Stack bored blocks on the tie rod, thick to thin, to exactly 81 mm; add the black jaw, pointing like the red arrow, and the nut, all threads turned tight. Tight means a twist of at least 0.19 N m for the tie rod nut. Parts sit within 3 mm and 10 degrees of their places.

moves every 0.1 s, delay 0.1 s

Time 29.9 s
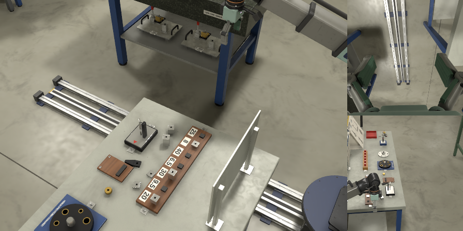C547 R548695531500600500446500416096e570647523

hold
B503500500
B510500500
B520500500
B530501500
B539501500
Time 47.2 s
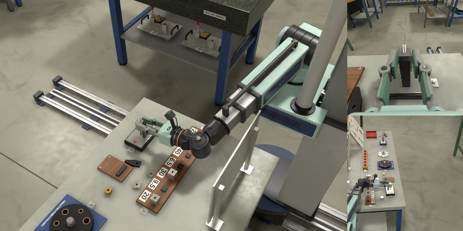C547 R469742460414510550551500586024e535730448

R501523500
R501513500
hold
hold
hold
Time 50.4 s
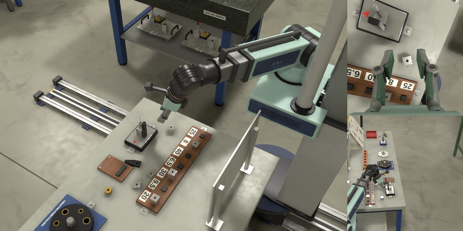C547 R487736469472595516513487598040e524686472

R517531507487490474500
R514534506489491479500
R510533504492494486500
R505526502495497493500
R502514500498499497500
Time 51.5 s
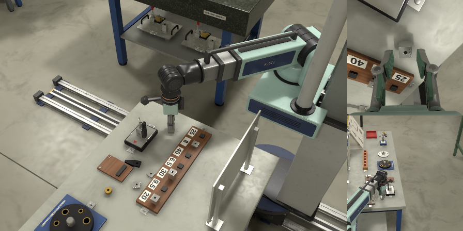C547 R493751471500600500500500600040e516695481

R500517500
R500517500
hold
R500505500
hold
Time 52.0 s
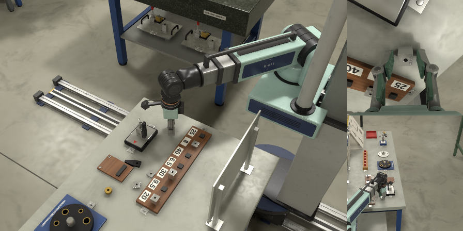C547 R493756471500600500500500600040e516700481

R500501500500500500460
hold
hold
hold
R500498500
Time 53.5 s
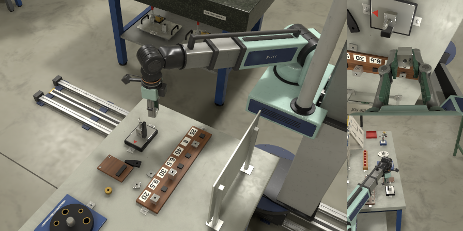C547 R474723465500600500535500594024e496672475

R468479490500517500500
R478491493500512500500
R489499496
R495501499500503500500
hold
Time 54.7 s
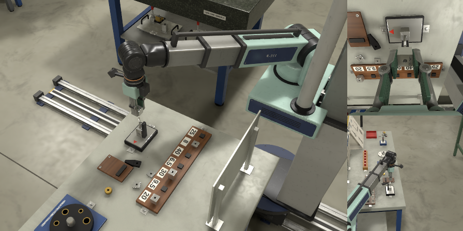C547 R465723462500600500551500586024e487671472

R500522500
R500524500
R500530500
R500536500
R500533500
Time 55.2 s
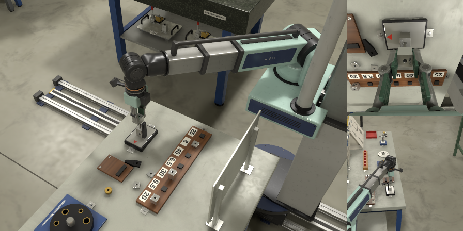C547 R465734462500600500551500586024e487681472

R501525500
R501513500
hold
hold
hold
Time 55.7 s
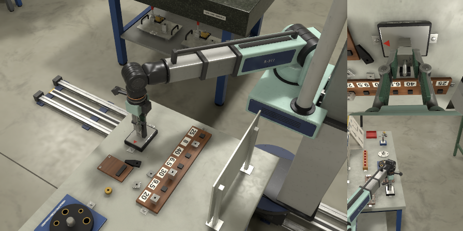C547 R465741462500600500551500586024e488687472

R500500500500500500516
hold
hold
hold
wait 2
R500495500
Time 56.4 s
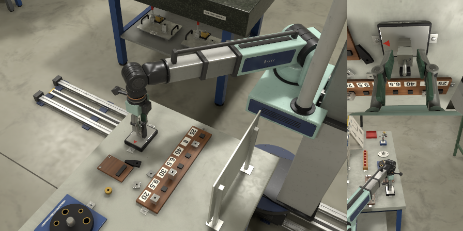C547 R465741462500600500551500586040e488687472

R500485500
R500471498
R499458494500499500500
R499457483500496500500
R499467468500492500500
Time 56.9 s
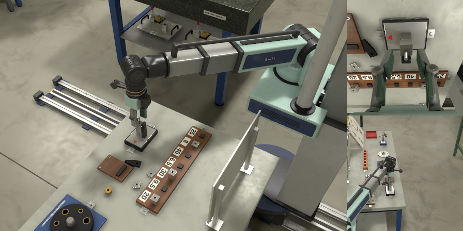C547 R465729460500600500550500587040e487677470

R499486453500489500500
R498505442500487500500
R498519437500486500500
R498528437500486500500
R499534439500486500500
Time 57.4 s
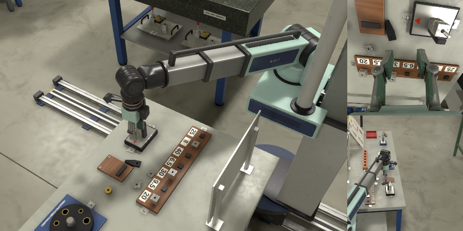C547 R465730438500600500533500594040e486677450

R499538441499487500500
R499542445499487500500
R499544448499488500500
R499542458500490500500
R499537471500494500500
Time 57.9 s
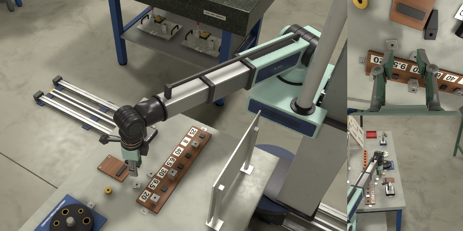C547 R464747415500600500515500599040e484692429

R500526485
R500514495499499500500
hold
R500501500
hold
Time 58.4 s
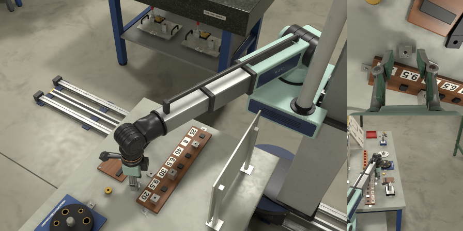C547 R464754411500600500513500599040e484698426

hold
R500504500
R500507500
R499510500
R499510500
hold
R500503500
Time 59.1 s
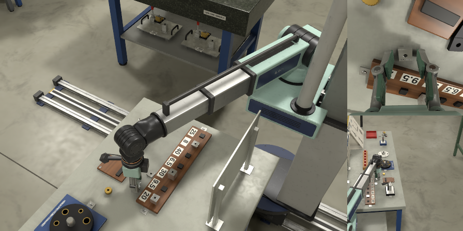C547 R464757411500600500513500599040e484701426

hold
R500500500500500500460
hold
hold
hold
hold
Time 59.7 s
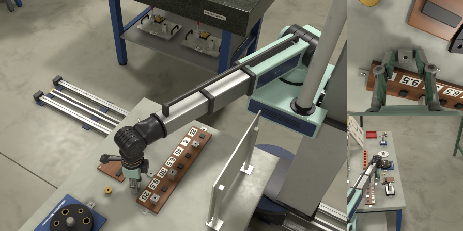C547 R464758411500600500513500599023e484701426

hold
R500496500
R500487500
R500475504500501500500
R501463511500502500500
R501457523500505500500
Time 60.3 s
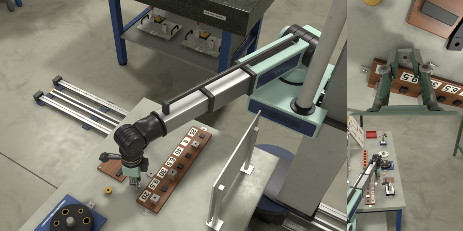C547 R464753411500600500513500599023e484695427

R501455535500508500500
R501459545500510500500
R502462550500512500500
R502466553501512500500
R502469555501513499500
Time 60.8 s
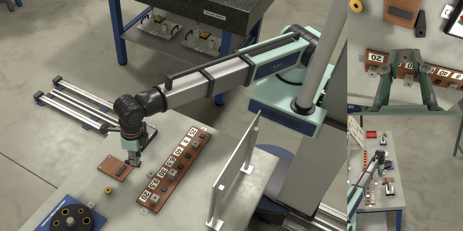C547 R464735427500600499526501597023e486680443

R501471556501513500500
R501473557500513500500
R501475556500513500500
R501479554500512500500
R501486545501510500500
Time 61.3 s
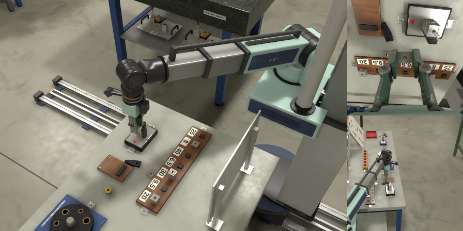C547 R465723451500600499544501590023e487671464

R501495533501507500500
R501501519501505500500
hold
hold
hold
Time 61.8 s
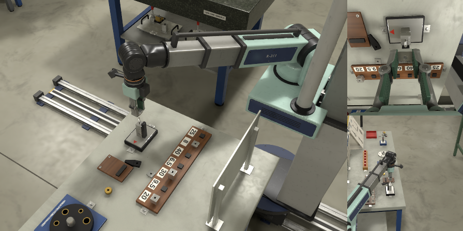C547 R465721462500600500552500586023e487670472

hold
R500508500
R500517500
R500521500
R500521500
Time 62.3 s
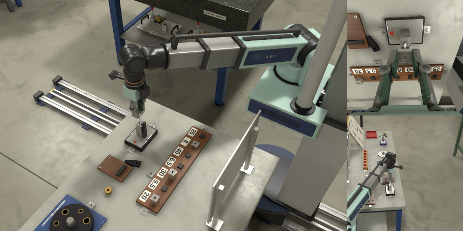C547 R465725462500600500552500586023e487674472

R500520500
R500523500
R500523500
R500520500
R500512500
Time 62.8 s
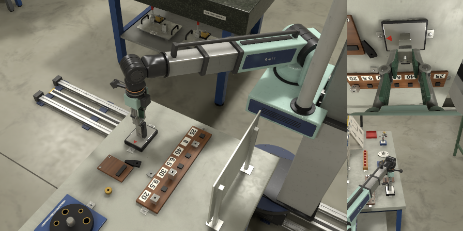C547 R465734462500600500552500586023e488681472

R500506500
hold
hold
R500500500500500500517
hold
hold
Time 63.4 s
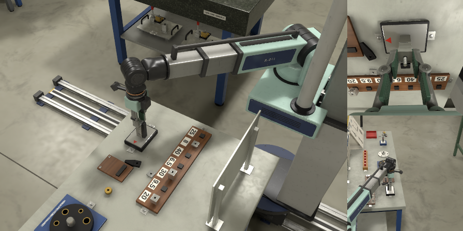C547 R465736462500600500552500586033e488683472

hold
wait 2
R500495500
R500485500
R501474495
R503465486500501500500
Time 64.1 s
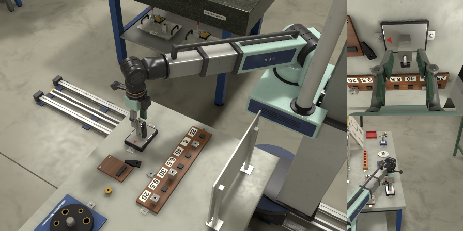C547 R465733462500600500552500586040e488679472

R507470472500502500500
R511485457500504500500
R513505446500505500500
R514522442500505499500
R514534443500505499500
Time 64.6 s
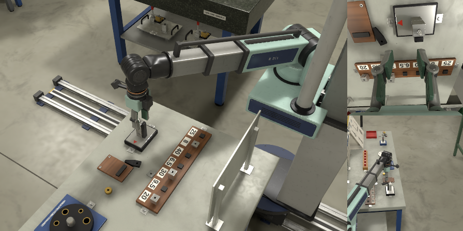C547 R469726447500600500555500583040e491675457

R513542447499505500500
R512547452499504500500
R510552458499504500500
R508550468
R505543480
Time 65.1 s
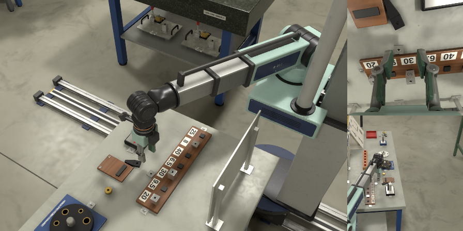C547 R474745426500600500561500579040e494692440

R503530491
R501516497
hold
hold
hold
